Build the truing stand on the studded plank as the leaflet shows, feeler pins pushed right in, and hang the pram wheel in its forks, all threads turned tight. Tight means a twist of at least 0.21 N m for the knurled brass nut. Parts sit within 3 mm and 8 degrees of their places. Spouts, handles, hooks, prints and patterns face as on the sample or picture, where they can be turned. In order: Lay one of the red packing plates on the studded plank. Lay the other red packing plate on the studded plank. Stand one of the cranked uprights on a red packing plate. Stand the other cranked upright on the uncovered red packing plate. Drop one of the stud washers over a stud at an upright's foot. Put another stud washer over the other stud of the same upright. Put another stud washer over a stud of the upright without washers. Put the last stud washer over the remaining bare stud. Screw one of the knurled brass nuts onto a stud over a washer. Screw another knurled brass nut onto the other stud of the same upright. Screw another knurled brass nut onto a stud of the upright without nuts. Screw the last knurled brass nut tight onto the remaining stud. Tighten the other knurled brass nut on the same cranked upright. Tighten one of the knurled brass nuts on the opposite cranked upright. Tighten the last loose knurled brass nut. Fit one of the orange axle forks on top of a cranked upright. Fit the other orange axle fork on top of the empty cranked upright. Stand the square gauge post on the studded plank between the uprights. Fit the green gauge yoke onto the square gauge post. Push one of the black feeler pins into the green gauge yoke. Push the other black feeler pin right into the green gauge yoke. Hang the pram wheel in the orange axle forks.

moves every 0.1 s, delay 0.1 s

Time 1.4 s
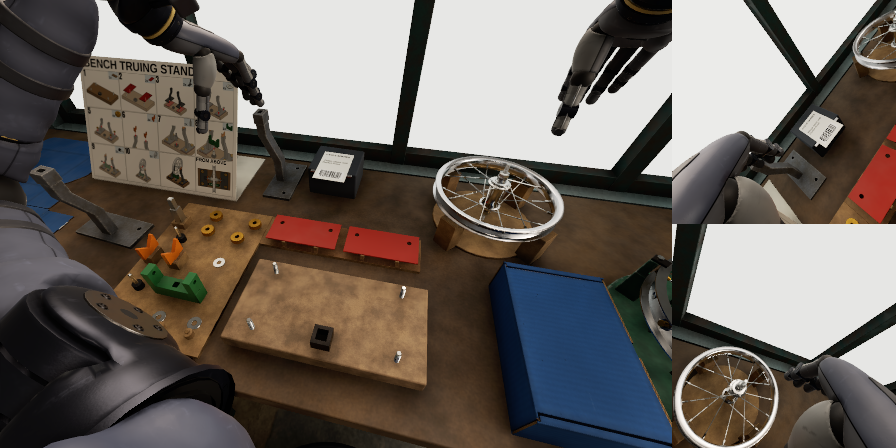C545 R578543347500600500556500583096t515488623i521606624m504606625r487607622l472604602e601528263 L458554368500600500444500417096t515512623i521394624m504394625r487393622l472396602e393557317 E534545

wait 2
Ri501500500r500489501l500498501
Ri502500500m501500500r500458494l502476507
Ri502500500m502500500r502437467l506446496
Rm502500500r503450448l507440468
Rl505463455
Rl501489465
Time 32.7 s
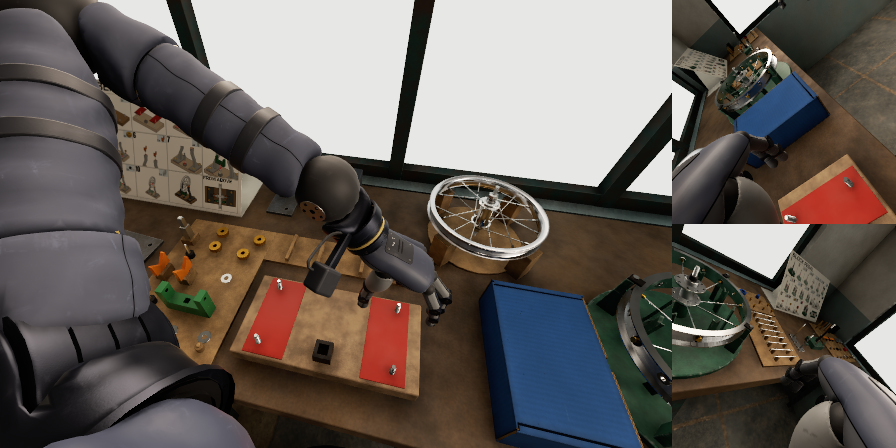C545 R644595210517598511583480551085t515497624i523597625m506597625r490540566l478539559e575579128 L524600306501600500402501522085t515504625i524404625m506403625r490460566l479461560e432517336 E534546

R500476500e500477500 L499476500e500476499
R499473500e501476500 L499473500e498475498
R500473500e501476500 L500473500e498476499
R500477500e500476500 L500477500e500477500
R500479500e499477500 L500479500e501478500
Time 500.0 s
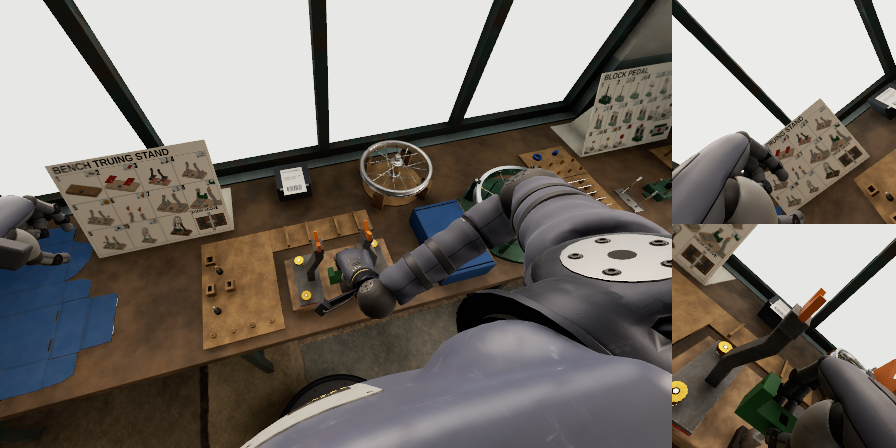C557 R508678329497598518470482594020t516529624i524564625m507562625r490543556l478542551e581594324 L397599307494598520520521404021t515478624i515428625m507457574r490460566l479461559e389607214 E473557

R501500501
R500500501
R499500501
Rt500513496i499494498m499494497
R499501500
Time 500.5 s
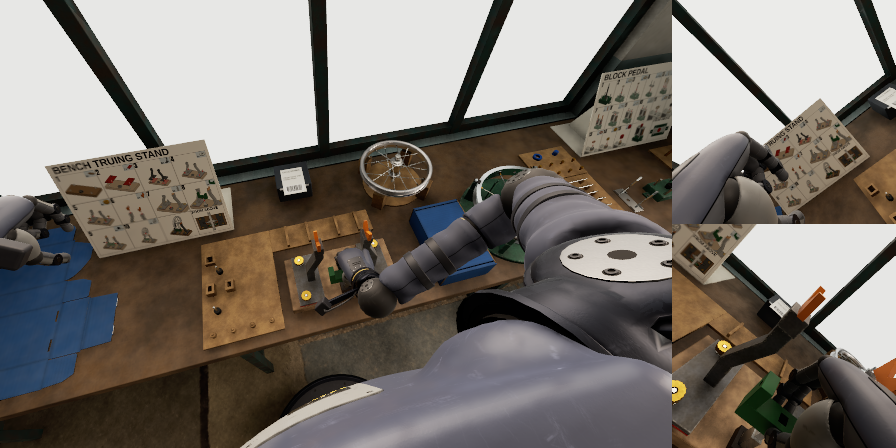C557 R508678329498598518470483594020t516528624i524564625m507562625r490543556l478542551e581594324 L397599307494598520520521404021t515478624i515428625m507457574r490460566l479461559e389607214 E473557

R499501499
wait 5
R500500499
hold
hold
hold
R500501500
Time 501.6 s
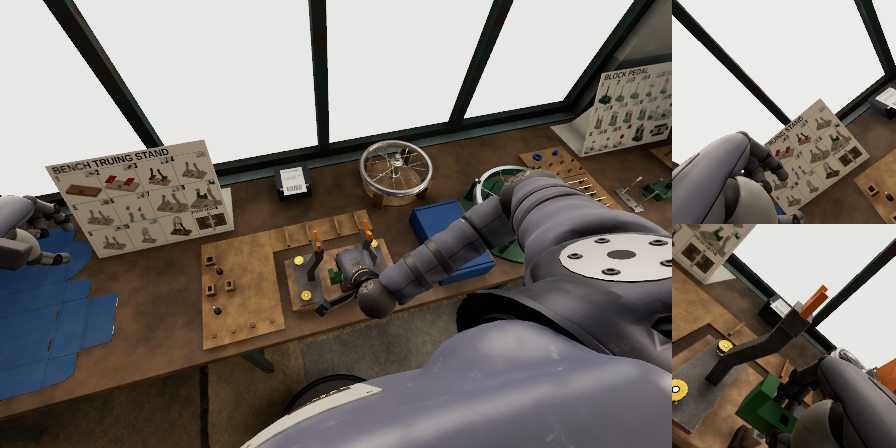C557 R507679329497598518470482594020t515528624i524563625m506562625r490543556l478542551e580595324 L397599307494598520520521404021t515478624i515428625m507457574r490460566l479461559e389607214 E473557

R500503500
R500504500
R500505500
R499505499
R499505499
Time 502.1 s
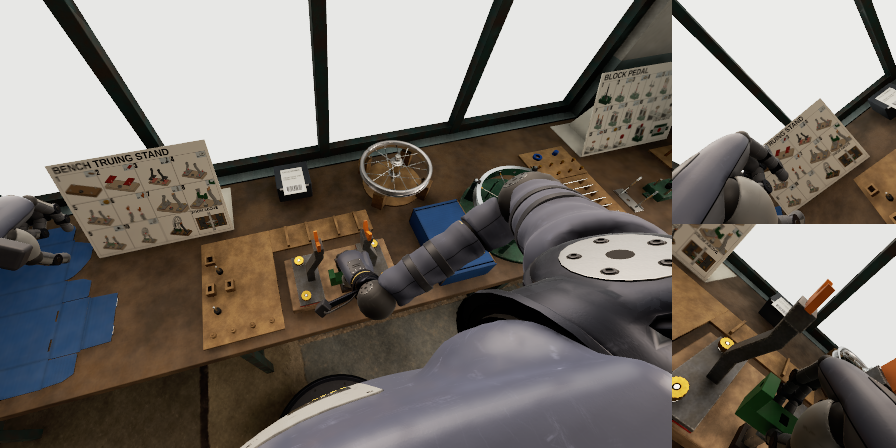C557 R508681329497598518470483594020t515528624i524563625m506562625r490543556l478542551e580596324 L397599307494598520520521404021t515478624i515428625m507457574r490460566l479461559e389607214 E473557

R500505500
R500506500
R500506500
R500505500
hold
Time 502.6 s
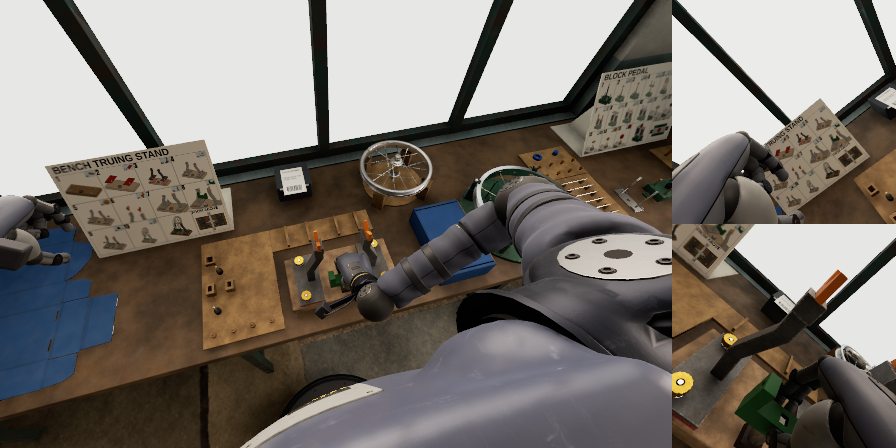C557 R507684329497598517470483594020t515528624i524564625m506563625r490543556l478542551e579597323 L397599307494598520520521404021t515478624i515428625m507457574r490460566l479461559e389607214 E473557

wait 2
R500500500t500508498i499497499m500496499
Rt500501500i500499500m500499500
Rt500499500i500501500m500501500
Rt500498500i500503500m500502500
Rt500497500i500504500m500504500
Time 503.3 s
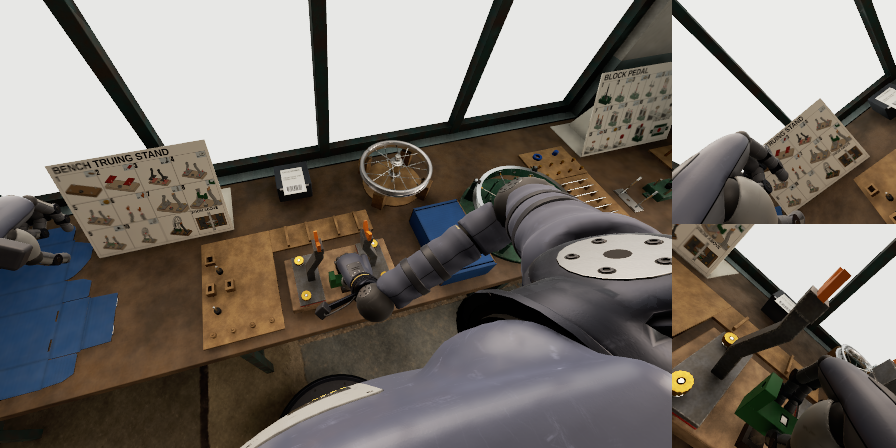C557 R507685329497598517470483594022t515527624i524564625m506564626r490543556l478542551e579598323 L397599307494598520520521404021t515478624i515428625m507457574r490460566l479461559e389607214 E473557

Rt500494500i500506500m500507500r500499501l500499501
Ri500506500m500508500r500499502
Rr500498506l501498505
Rr500499504l501499504
Ri500501500r500499506l501498504
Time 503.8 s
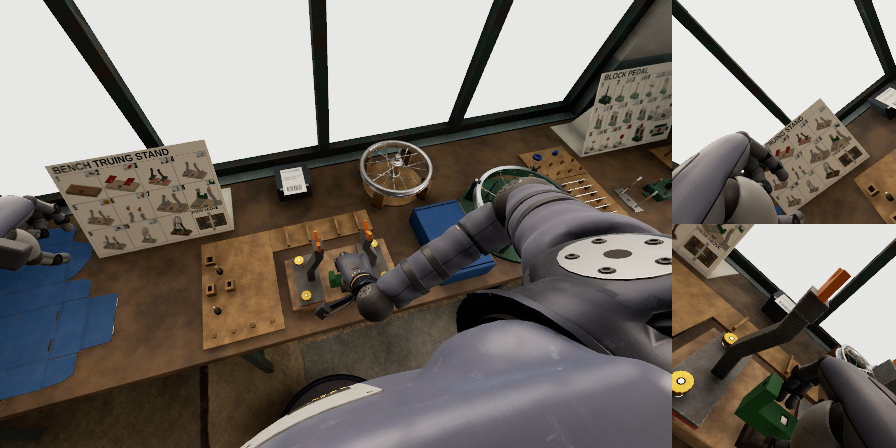C557 R507685329497598518470482594036t515521624i524572625m506573625r490542558l478540553e579598323 L397599307494598520520521404021t515478624i515428625m507457574r490460566l479461559e389607214 E473557

Rr500499505l500500504
Rl500500504
R500498500l500500502
R500492500r500500501e500495504
R500484500e503491505
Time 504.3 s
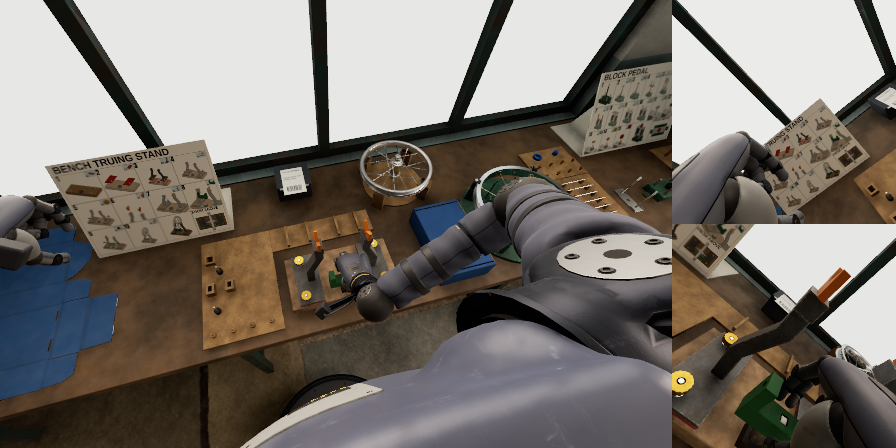C557 R507684329497598517470483594038t515520624i524573625m506573625r490540565l478539559e579597323 L397599307494598520520521404021t515478624i515428625m507457574r490460566l479461559e389607214 E473557

R500476500e506489505
R500475500e507489504
R500485500
hold
hold
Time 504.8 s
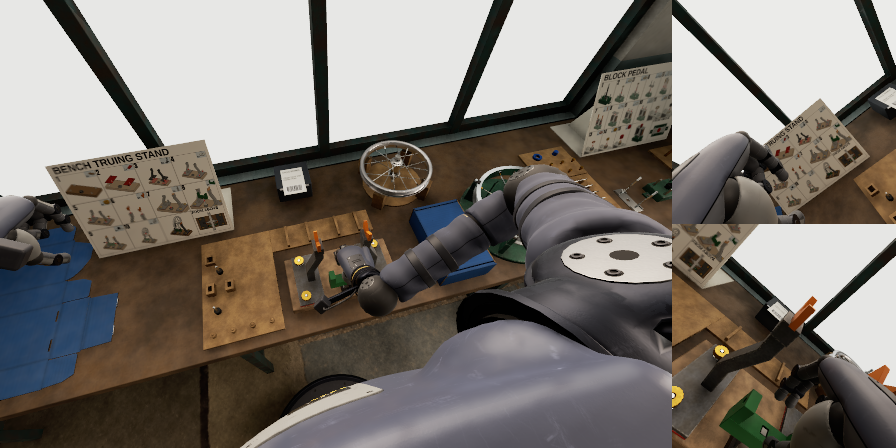C557 R507675329497598518470482594038t515520624i524573625m506573625r490540566l478539559e581593325 L397599307494598520520521404021t515478624i515428625m507457574r490460566l479461559e389607214 E473557

R500500500
Rt500498501i500504501m500498499
Rt500489501i498513502m499485490
Rt500478501i496520501m499472471
Rt501473498i495525498m500476459
Rt500478497i494519497m501487466
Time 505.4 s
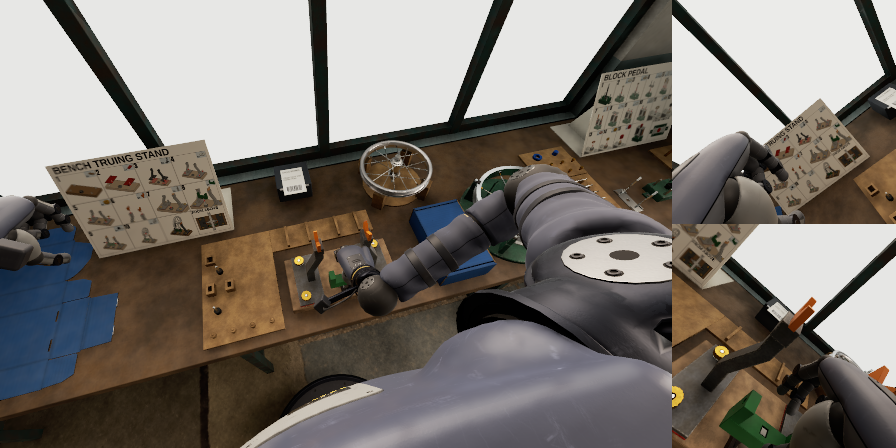C557 R507675329497598518470482594047t515509626i522586627m505556613r490540566l478539559e581593325 L397599307494598520520521404021t515478624i515428625m507457574r490460566l479461559e389607214 E473557

Ri495511497m501497482
Rt500495499m501498493
Rm500500495
hold
R500499500t500503501i500497501
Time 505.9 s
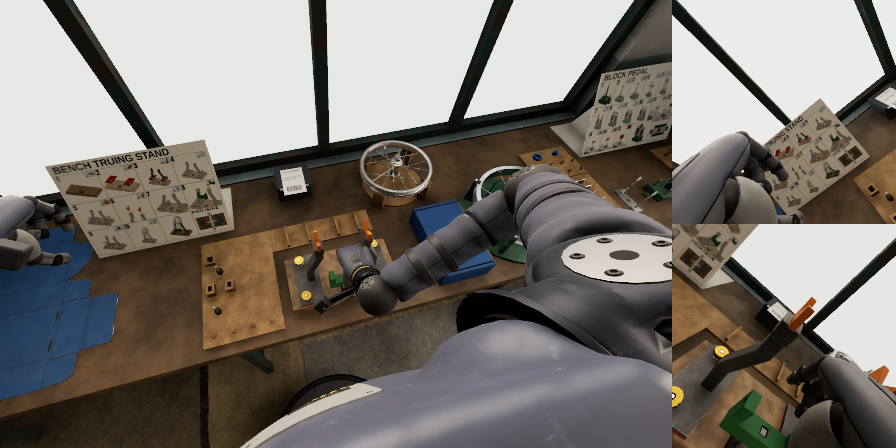C557 R507675329497598518470482594070t515487623i515603625m506543577r490540566l478539559e582593325 L397599307494598520520521404021t515478624i515428625m507457574r490460566l479461559e389607214 E473557

R500489500t500511502i500489501
R500475499500499500500t500511501i500489500
R498461498499497500500t500512500i500491499e510481507
R495451496499496500500t500510499i500491499e508478509
R489449492499495499500t500512500i500488500e502481510
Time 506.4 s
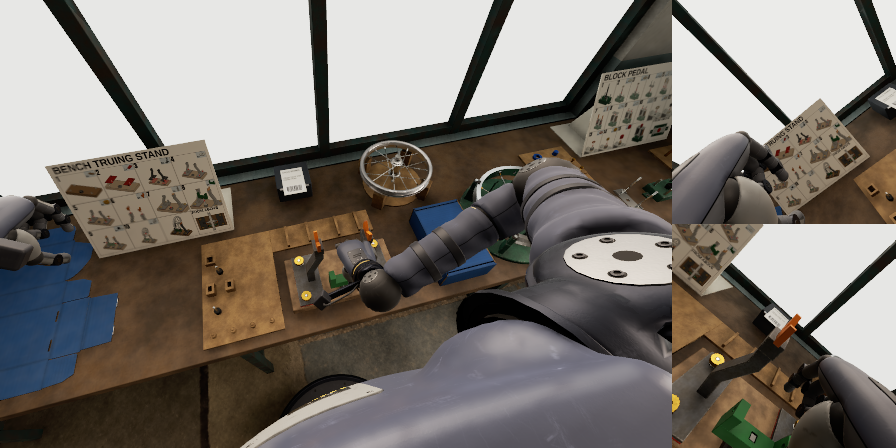C557 R507665329497599517468483593052t515500625i515590625m506543575r490540566l478539559e584588326 L397599307494598520520521404021t515478624i515428625m507457574r490460566l479461559e389607214 E473557

R482451487499494499500t500513500i500487500e492488511
R473458482498493499500t500512500i500488500e478495513
R466466477498493499500t500510500i500488500
R461473474499493499500t500509500i500488500
R458480472499492499500t500509500i500495500e447513510
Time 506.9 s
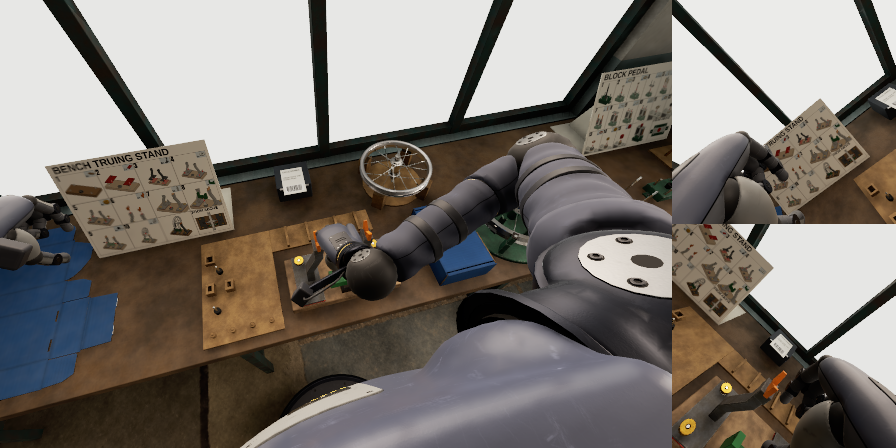C557 R496641321497599514458486590025t515518624i515572625m506543575r490540566l478539559e577584333 L397598307494598520520521404021t515478624i515428625m507457574r490460566l479461559e389607214 E473557

R454486473498492499500t500510500i500495500e443511507
R451491477498492499500t500502499i500495499m500500499e443508503
R449495483498491499500t500501500i500498500m500501500e447505499
R448498488498491499500t500501500i500499500e453502498
R447502494498491499500t501507499i501495499m500500499r500500499l501500499e458500497
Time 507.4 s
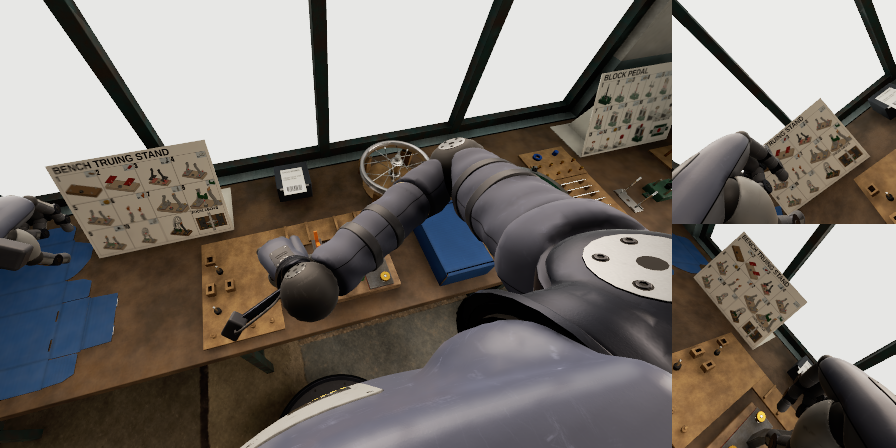C557 R471635308497599511444489582011t515527624i515562625m506543574r490540566l478539559e548589335 L397599307494598520520521404021t515478624i515428625m507457574r490460566l479461559e389607214 E473557

R446505500498491499500t500503500i499500500m500499500r500500501l501500500e463498496
R446508506498491499500t500504499i500496499m500500499r499500500e467497495
R447511509498491500500t499499501i499503501m500500501r500500501l500500501e470496494
R449516510498492500500e472498493
R451521511498492500500e473500490
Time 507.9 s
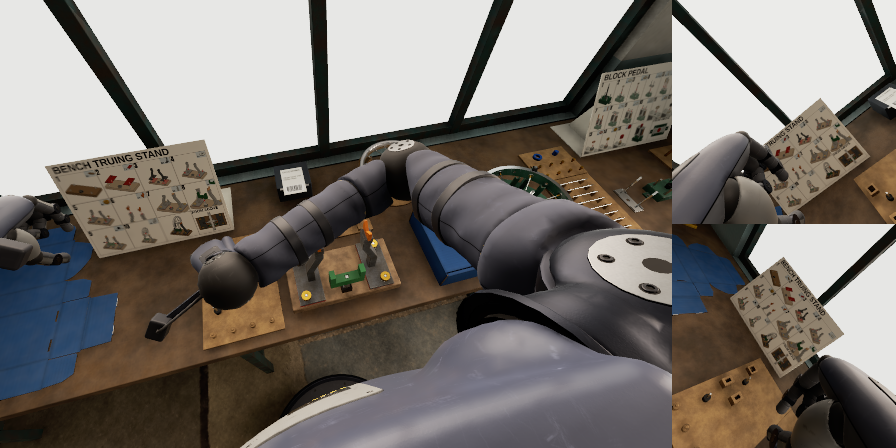C557 R443638308498600506431494573005t515532624i516560625m506543574r490540566l479539559e528588333 L397599307494598520520521404021t515478624i515428625m507457574r490460566l479461559e389607214 E473557

R456529510498491500500i500501500
R462536509499492500500
R472545507499493500500
R481550505499493500500e488515484
R490554504499493500500e493517484
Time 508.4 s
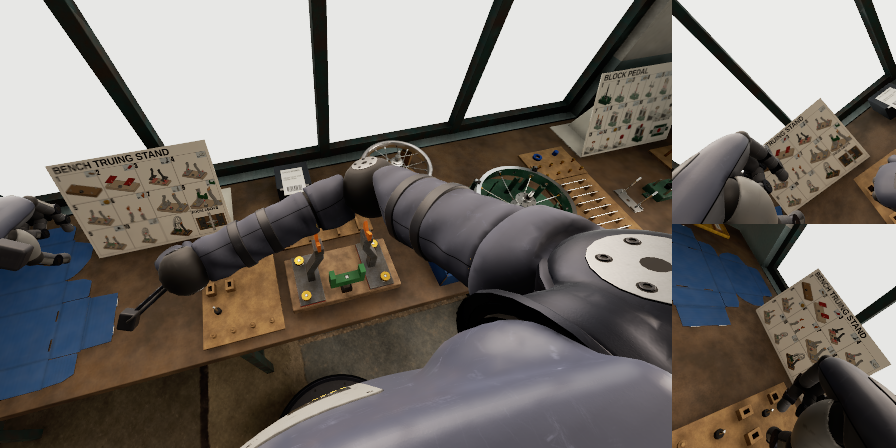C557 R421654312500600503422498562008t515530625i515563625m506543575r490540566l479539560e515591325 L397599307494598520520521404021t515478624i515428625m507457574r490460566l479461559e389607214 E473557

R496556503499493500500e498523481
R500556501499494500500e503532474
R502556501499495500500e504536467
R503550500499496500500e502531466
R503541501
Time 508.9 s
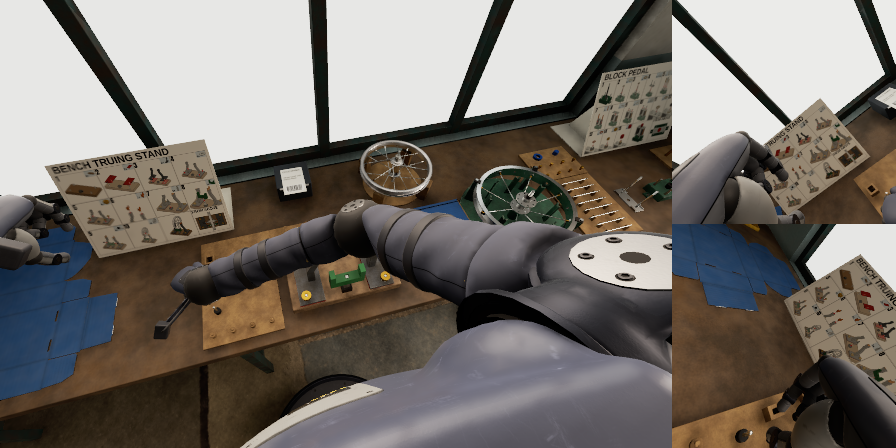C557 R417682313500600500415500553008t515530625i515563625m506543575r490540566l479539560e512604313 L397598307494598520520521404021t515478624i515428625m507457574r490460566l479461559e389607214 E473557

R503525501
R502510501
hold
hold
hold
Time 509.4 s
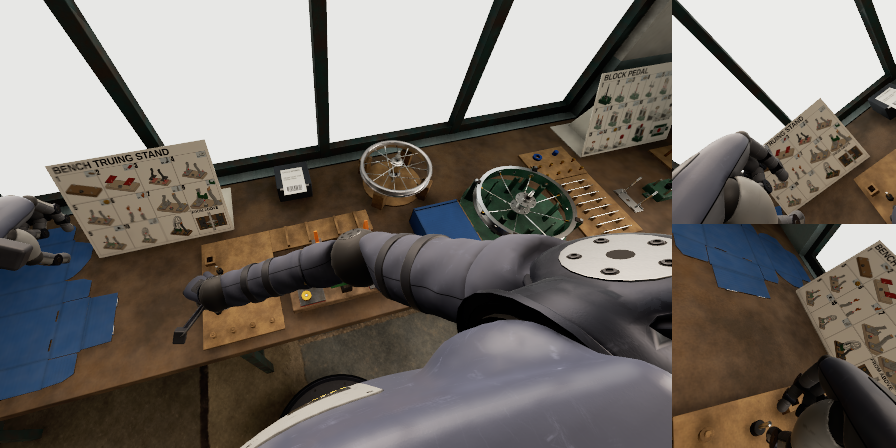C557 R418693313500600500414500551008t515530625i515563625m506543575r490540566l479539560e511609305 L397599307494598520520521404021t515478624i515428625m507457574r490460566l479461559e389607214 E473557

hold
R500511500500499500500
R501521501
R501520501
R500513501
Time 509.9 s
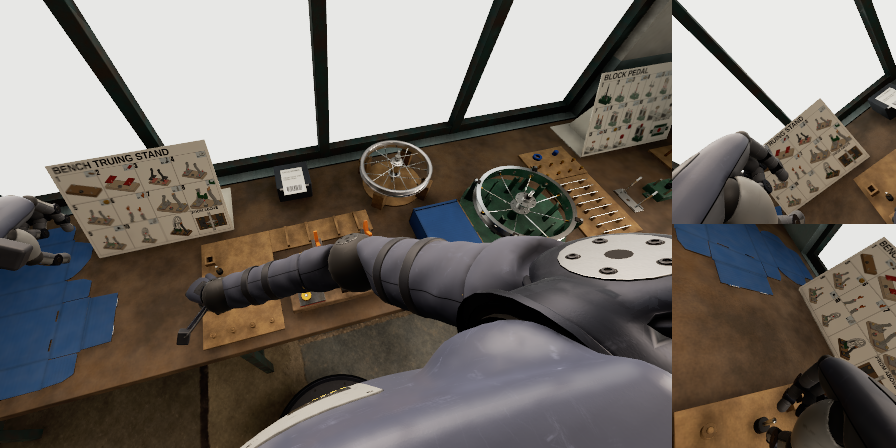C557 R418698313500600500414500550008t515530625i515563625m506543575r490540566l479539560e509610303 L397599307494598520520521404021t515478624i515428625m507457574r490460566l479461559e389607214 E473557

R500506500
hold
hold
R500500500
hold
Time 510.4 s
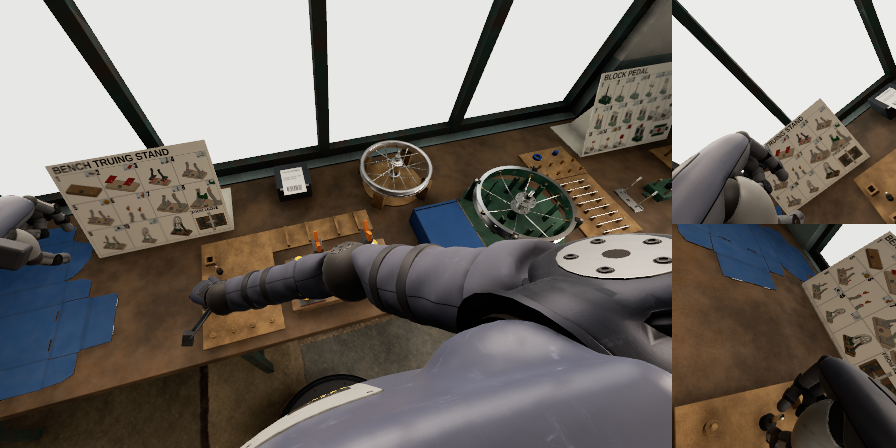C557 R418701314500600500414500550008t515530625i515563625m506543575r490540566l479539560e507610300 L397599307494598520520521404021t515478624i515428625m507457574r490460566l479461559e389607214 E473557

Rt500506500i500495500
hold
Rt500506500i500494500
Rt500506500i501494500
Rt500505500i501494500
hold
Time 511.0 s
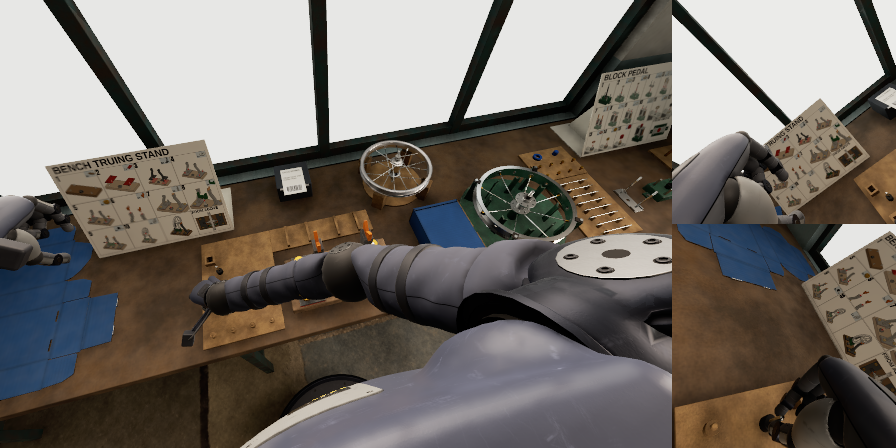C557 R418701314500600500414500550000t515537625i516556626m506543575r490540566l479539560e507610300 L397599307494598520520521404021t515478624i515428625m507457574r490460566l479461559e389607214 E473557

Rt501505498i501495498m500500499r500500499
Rt501509496i501491496m500500497r500500497l500500498
Rt502511496i502490496l501500497
Rt502512496i502489496m500500497r500500497
Rm500500497r500500497l501501497
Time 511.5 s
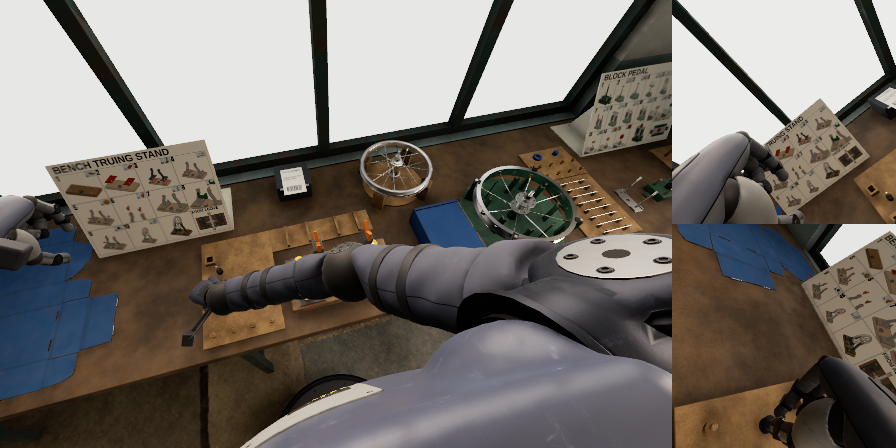C557 R418701314500600500414500550000t515539624i517555626m506544572r490540564l479539557e507610300 L397599307494598520520521404021t515478624i515428625m507457574r490460566l479461559e389607214 E473557

Rm500500497r500500497
Rt501510497m500500497r500500497l500500498
Rm500500497r500500497l500500498
hold
Rm500500497r500501497l500501498 Lt500501500i500499500m500500501
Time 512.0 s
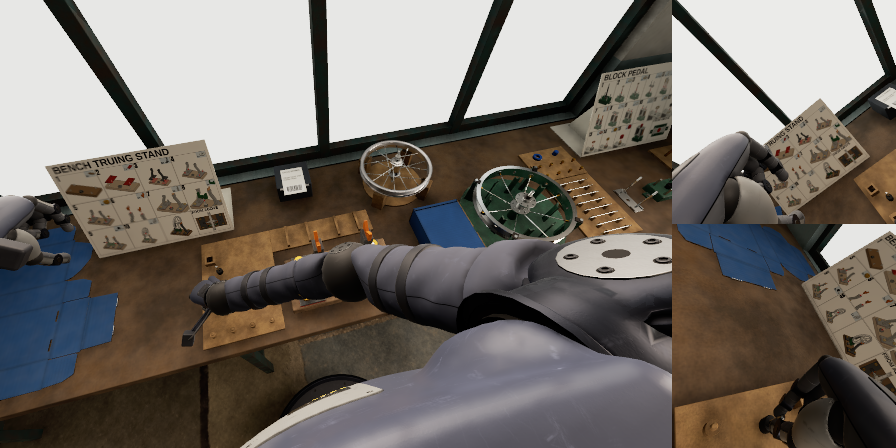C557 R418701314500600500414500550000t515539624i517555626m506544567r491540559l479539554e507610300 L397599307494598520520521404021t515478624i515428625m507457574r490460566l479461559e389607214 E473557

Lt500508502i501491502m499500510
Rt502511496m500500497l500501498 Lt500520502i503479502m498487534
Rm500501498r499501499l500501499 Lt500528499i506472499m498461547
Lt500525497m499442538
Li506487497m502457516
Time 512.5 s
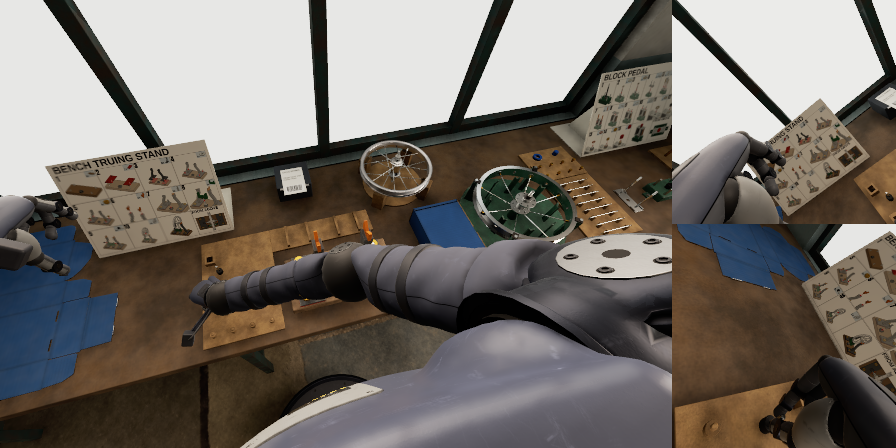C557 R418701314500600500414500550000t515539624i517555626m506544563r490541557l478541551e507610300 L397599307494598520520521404069t515502626i519403626m504433618r490460566l479461559e389607214 E473557

Rr500502499l500501499 Lm502475501
Lm501489499
hold
Lm500497500
hold
hold
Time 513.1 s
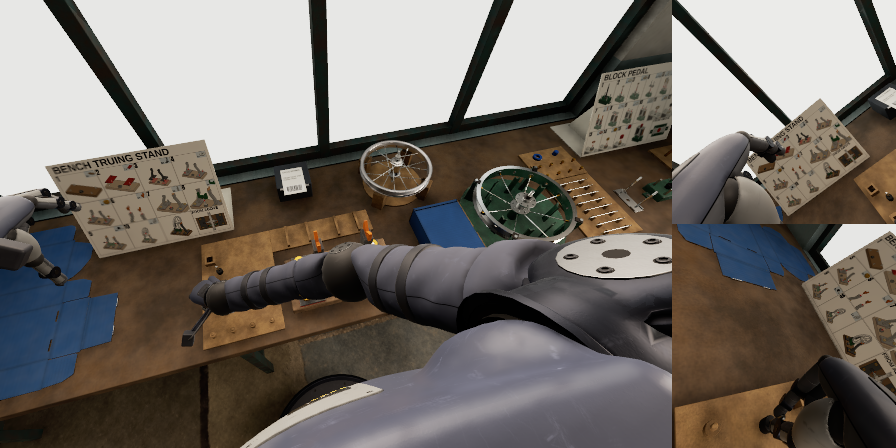C557 R418701314500600500414500550000t515539624i517555626m506545563r490543556l478542550e507610300 L397599307494598520520521404096t515512623i524394624m506394625r490460566l479461559e389607214 E473557

hold
Rt503510497
hold
hold
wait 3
R502486501498501502500 L509499504499499494500t500492501i500507501m500504500
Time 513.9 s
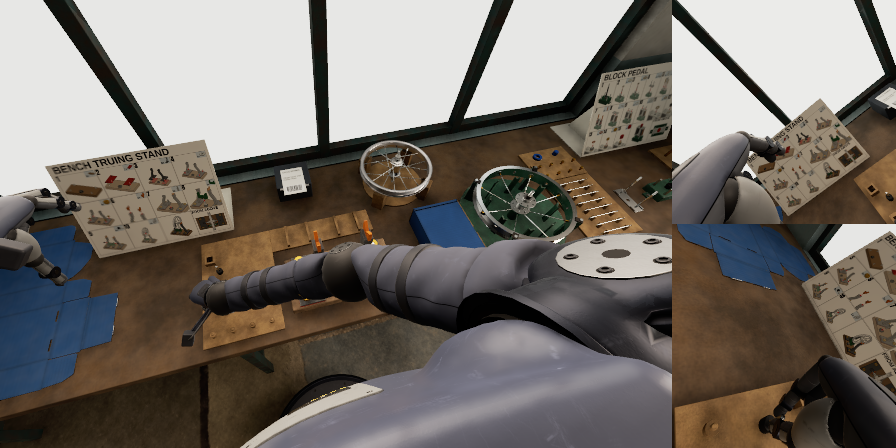C557 R418701314500600500414500550000t515539624i517555626m506545563r490543556l478542550e507610300 L397599307494598520520521404096t515512623i524394624m506394625r490460566l479461559e389607214 E473557

R506471502496503504500 L518499509498498488500t500484501i500516501m500512500
R515459507492507507500e541498535 L525500513497497482500t500485501m500512500
R523454509488510510500e550498535 L526500514496497477500t500488500i500512500m500512500
R529452511485513512500e557499530 L525500513496497475500t500487500i500512500m500512500
R530453511484514514500e559500521 L522500511496496475500t500486500i500513500m500512500
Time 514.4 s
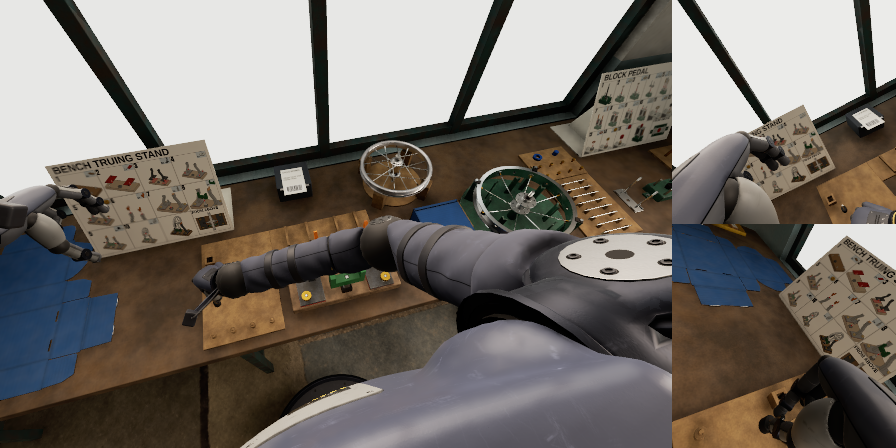C557 R424683316487598487420497560000t515539624i517555626m506545563r490543556l478542550e523610312 L408599312523596516529509405068t515494624i524413625m506409625r490460566l479461559e393610223 E473557

R530456510483515515500e558501513 L519500510496496475500t500487500i500512500m500512500
R530459509482515515500e555501505 L518501509496496475500t500491500i500505500m500512500
R529461509481515516500e552501499 L518502509496496475500t500498500i500505500m500507500
R528463510482515516500e549500495 L518502509496496476500t500498500m500505500
R528465509482516515500e545501491 L519503509496496476500m500501500
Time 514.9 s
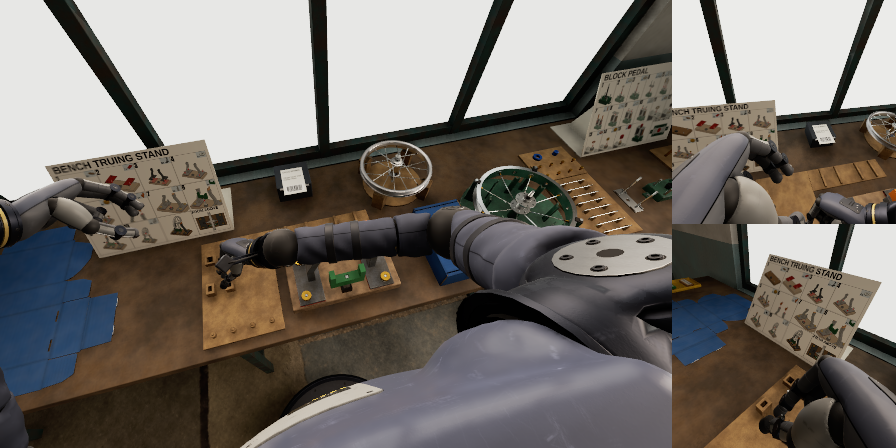C557 R439660320455583467440500580000t515539624i517554626m506545563r490543556l478542550e553611318 L420598317563577512534487407038t515479624i524427625m506426625r490460566l479461559e402615232 E473557

R527465508482516515500 L519503509497496475500t501491498i499505499m500504499r500500498l500500499
R527466507482515516500 L519503509497496475500t500498500i500502500m500502500r500500501l501500500
R526466507482515516500 L520503508496496475500t500501500i500499500r500500501l500500501
R527465507482515516500 L522503508496496475500e518510498
R527465508482515516500 L524503509496496476500e515509494
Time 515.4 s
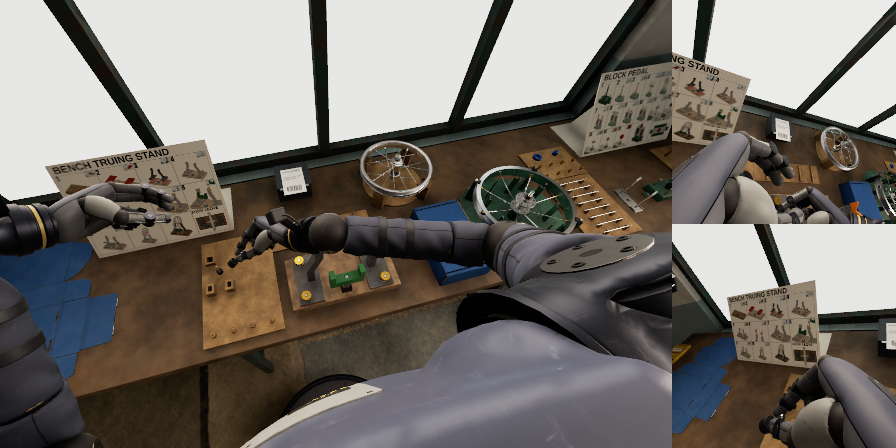C557 R452640325425554462463515592000t515539624i517555626m506545563r490543556l478542550e575611311 L432599322590542513530465411032t515476624i524430625m506429625r490460566l479461560e414621235 E473557

R527463507482515516500 L527504510496496476500e513508491
R527462507483515515500 L530504510497496477500e512508489
R529460507483515515500 L530503508497497482500e508506489
R529457507483514515500 L527502506498498489500e504503492
R525454507485513514500 L517501503499499495500e501501495
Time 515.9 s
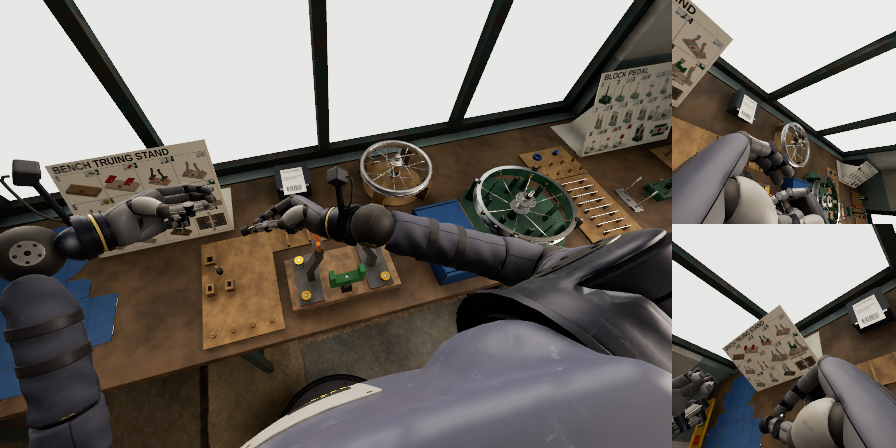C557 R466618329405518474482537591000t515539624i517555626m506545563r490543556l478542550e591611298 L447599327598506518518450416034t515477624i524428625m506429625r490460566l478461560e421625230 E473557

R518455507487511511500
R499466504491508508500
R483481500495505505500
R483492499
hold
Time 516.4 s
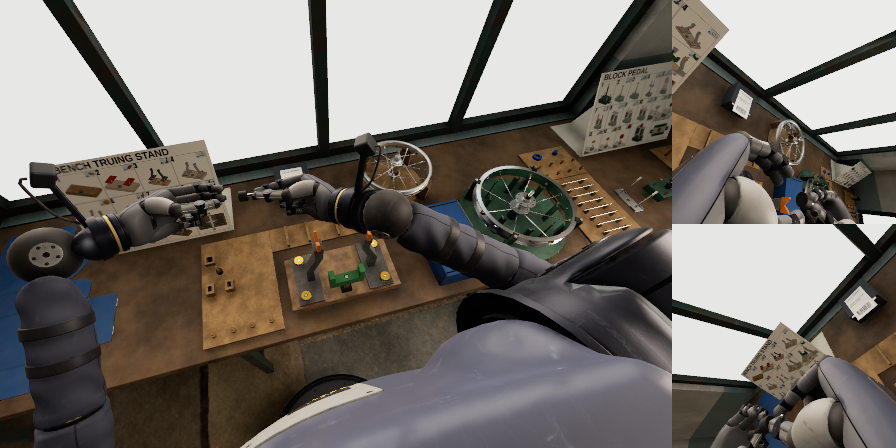C557 R468600332401500487489550586000t515539624i517555626m506545563r490543556l478542550e591615292 L450599328598504518518449416034t515477624i524428625m506429625r490460566l478461560e421625229 E473557

hold
hold
hold
hold
L510501502501498499500e501501496
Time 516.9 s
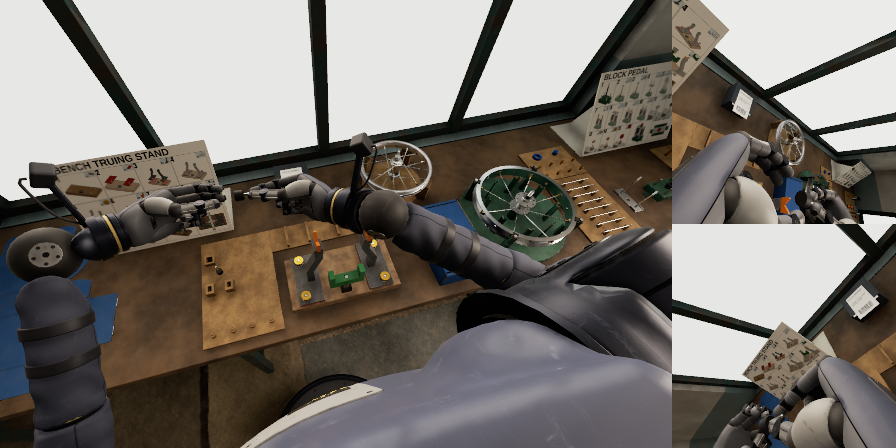C557 R467600332401500487489550586000t515539624i517555626m506545563r490543556l478542550e588616292 L450599328598504518518449416034t515477624i524428625m506429625r490460566l478461560e420625229 E473557

L521502504501497497500e502502494
L522501504e504502497
L515500503e505502501
L508500502e503501501
hold
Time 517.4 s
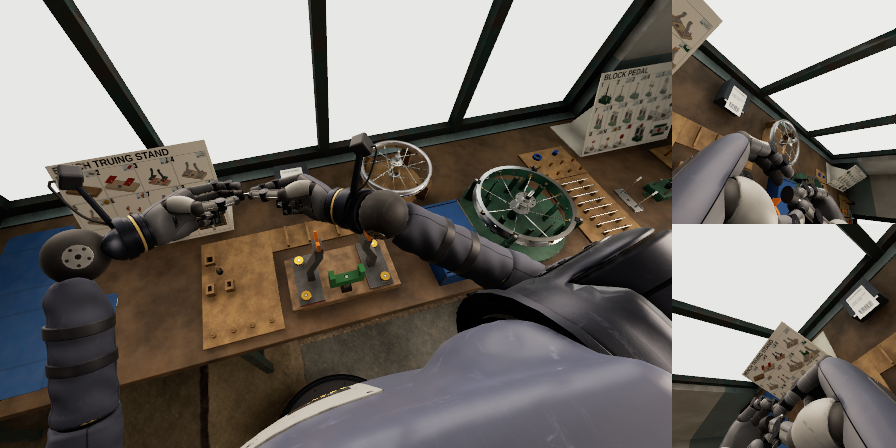C557 R467600332401500487489550586000t515539624i517555626m506545563r490543556l478542550e588616292 L458599330598501521518449416034t515477624i524428625m506429625r490460566l478461560e422626228 E473557

hold
hold
Lt500497500i500503500m500504500
Lt500496500i500504500m500505500
Lt500496500i500504500m500505500
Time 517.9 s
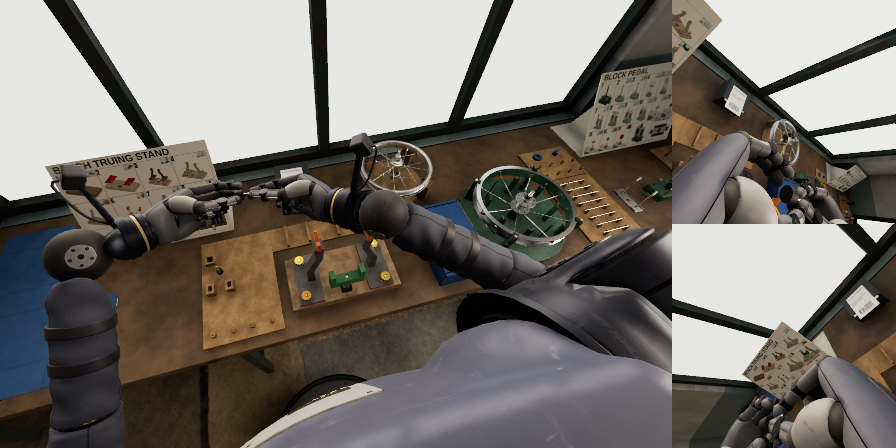C557 R467600332401500487489550586000t515539624i517555626m506545563r490543556l478542550e589616292 L458599330598501521518449416031t515476624i524430625m506431625r490460566l478461560e422626228 E473557

Lt500496500i500504500m500505500
Lt500497500i500504500m500505500
Lt500497500i500504500m500505500
Lt500496500i500504500m500505500
Li500504500m500505500
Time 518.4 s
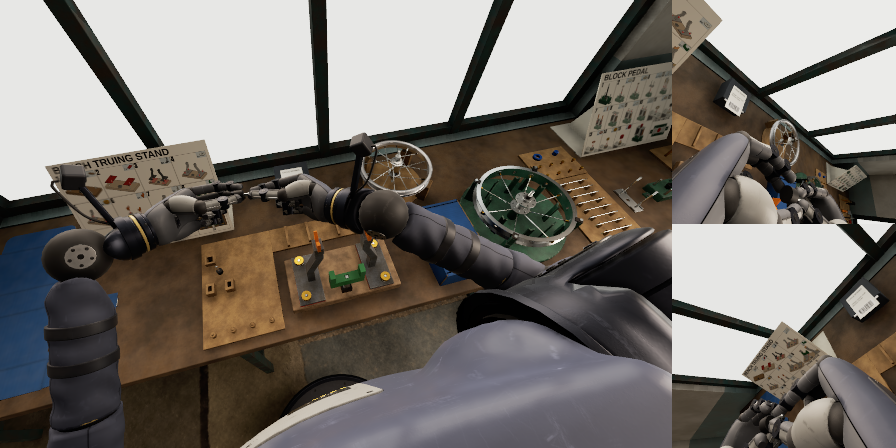C557 R467600332401500487489550586000t515539624i517555626m506545563r490543556l478542550e589616292 L458599330598501521518449416018t515471624i524436625m506439625r490460566l478461560e422626228 E473557

Lt500496500i500505500m500505500
Lt500501500i500505500m501500500
Li500505500
Li500505500
Lt501490498i499502499m499506498r500500499l501500499
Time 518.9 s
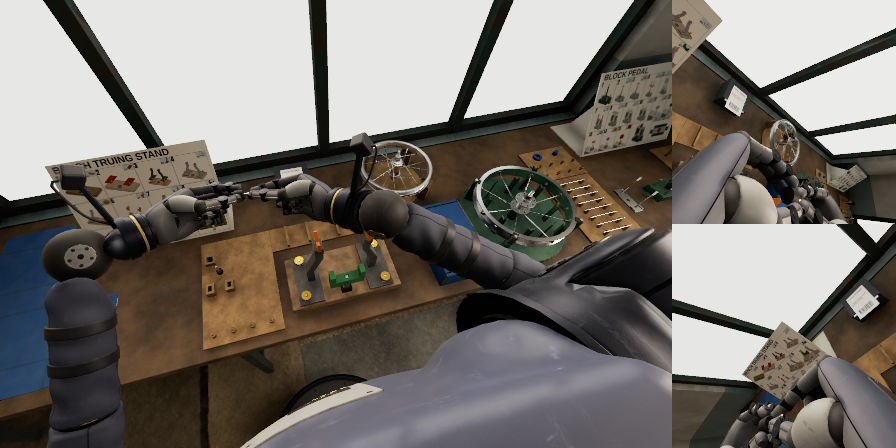C557 R467600332401500487489550586000t516539624i517554626m506545563r490543556l478542550e589616292 L458600330598501521519449416014t515470624i524443626m507441626r490460566l478461560e422626228 E473557

Lt501484495i498505497m499509496r500500497l501500497
Lt501485496m499508497
Lt501485495i499508497m500509496r500500497l501500497
Li499508497r500500497l501500498
Lt501485495r500500497l500500498
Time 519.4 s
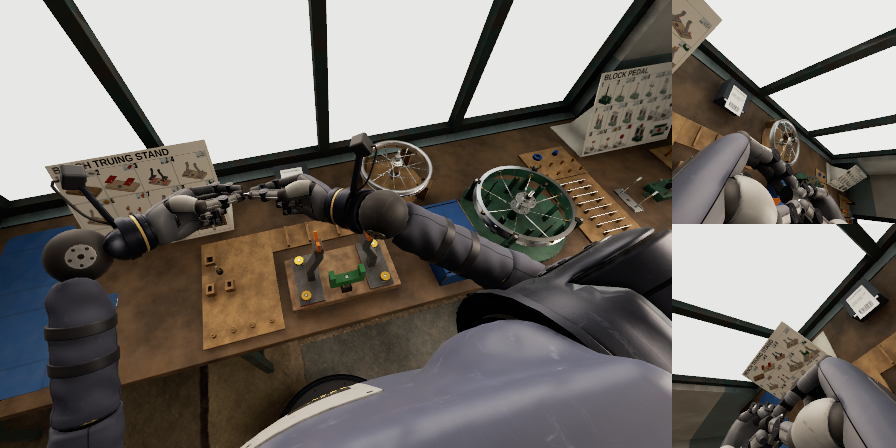C557 R467600332401500487489550586000t516539624i517554626m506545563r490543556l478542550e589616292 L458600330598501521518449416010t515467624i524443625m506442625r490460563l479461556e422626228 E473557

Lt501484495r500500497l500500498
Rt502508497i501492497 Lt501483495m499510496r500500497l500500498
Rt501503499i500497499 Ll500499498
Rt500499500i500501500 Lt501483494i498508497m499510495r500499498l500499498
Rt500498500i500502500 Lt501482494m499511495r500499498l500499498
Rt500497500i500503500
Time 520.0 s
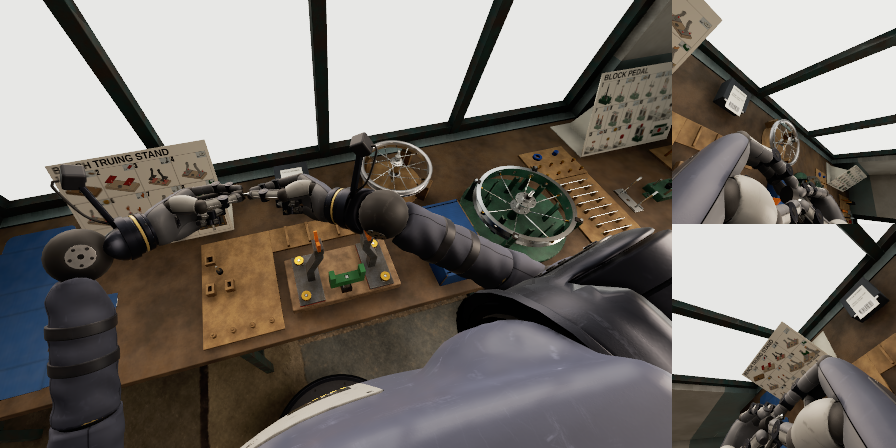C557 R467600332401500487489550586000t516537625i517556626m506545563r490543556l478542550e589616292 L458600330598501521518449416010t515467624i524443625m507442626r490460558l479460552e422626228 E473557

Rt500496500i499504500 Lr500499499l500499499
Rt500494500i499507500m500500502r500498504l500498504 Lt501481493i498509497
Rm500499507r500499503l500499503
Ri499503500m500499505r500498507l501498505 Lt501480493r499499499
Rr500499504l500499502 Lm499512494
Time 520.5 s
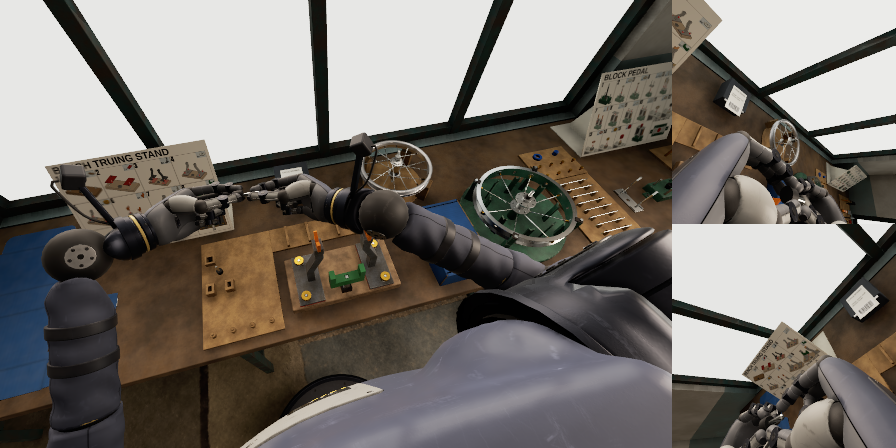C557 R467600332401500487489550586008t516531624i516563626m506544568r490542559l478541553e589616292 L458599330598501521519449416009t515467624i523443625m507442626r490459557l478459551e422626228 E473557

Rm500499504r500500504l500500502 Lt501480492i498510496r499498499
Rr500500502l500500502 Lt501479492
R501498500t499500500r500500502
R506488501499500500500m500500502r500500502e507492508
R513475502m500501502r500500502l500500502e513485515
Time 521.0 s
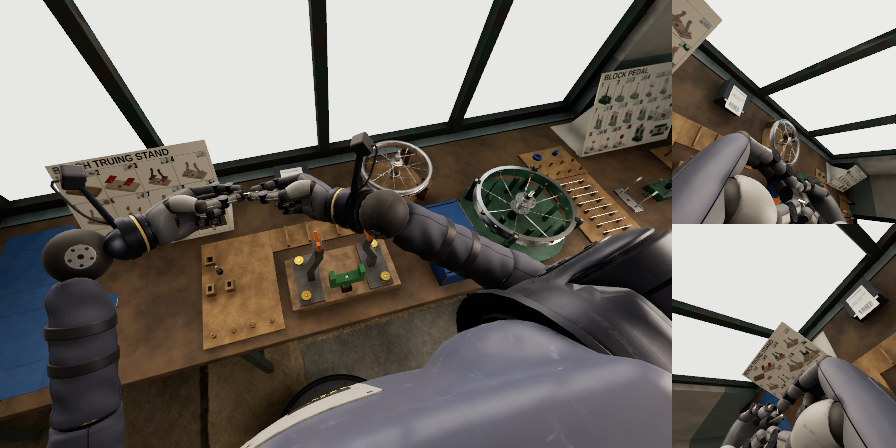C557 R468599332401500487489550586008t515530624i515563626m506543572r490541564l478540557e589616292 L458599330598501521518449416009t515467624i523443625m506442626r489457556l478458551e422626228 E473557

R521464505497500500500r500499501
R528459509495499499500l501500501 L500501499
R532459514494499499500l501500501 L495509497497500499500
R535462518493499499500 L491520495493500498500
R537468522492499498500l500499501 L496536494487499497500
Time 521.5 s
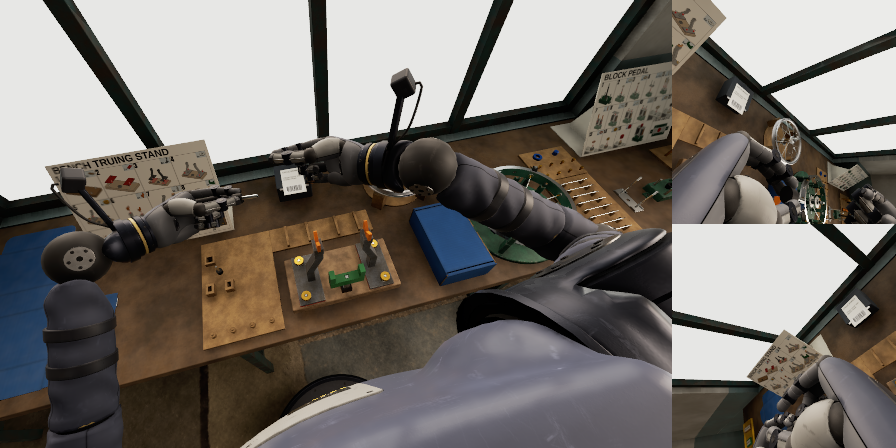C557 R481580336401500487489557582008t515530624i515563626m506543574r490540566l479540559e600601302 L456602329598501521518446417009t515467624i523443625m506442626r489457556l478458551e422626227 E473557

R539474525492499498500 L505546493482499496500
R539481525492499499500e536440489 L511548494479500496500
R539486522492499499500e521474482 L513545495479500496500
R542492515491499499500e508513475 L513543496477500495500
R548498506491498499500 L514545496475500495500t500479492i498509496
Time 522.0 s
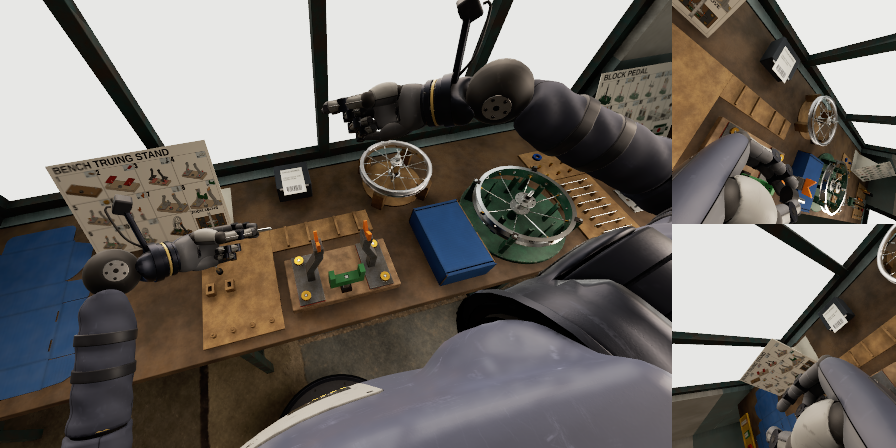C557 R502569349401502485490569572008t515530624i515563626m506543574r490540566l478539560e618573301 L460625326598501521513421441009t515467624i523443625m506442626r489457556l478458551e423628223 E473557

R551506494490498499500 L514545497474500494500e494497508
R550513483489499498500 L514544496474500494500e493496510
R544522478489499498500 L513545495474500495500e498497513
R537531476489498498500 L514545495474500495500e497496516
R528541480489498498500 L515547496474500495500e493493520
